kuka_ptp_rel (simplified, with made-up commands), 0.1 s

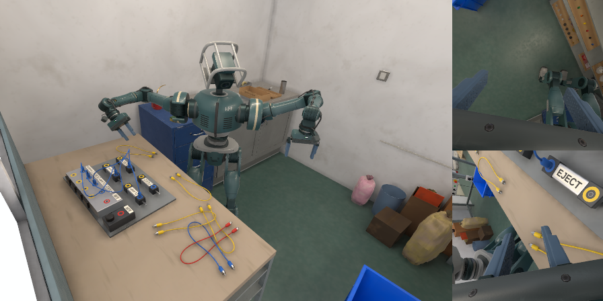R joints 94 131 -90 110 -46 91 -26, 195 -467 150, 29 66 -70, 22 -75 -62, 40. L joints -11 116 22 103 117 -93 21, 381 412 243, 0 0 -100, 0 -100 0, 110. Torso joints 372. Base. Camera 1342 61 817, -85 1 -52, -4 100 8

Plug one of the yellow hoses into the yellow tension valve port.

R: PTP_REL {A1 2.37, A2 1.91, A3 -3.08, A4 1.24, A5 -0.89, A6 1.24, A7 -9.63}
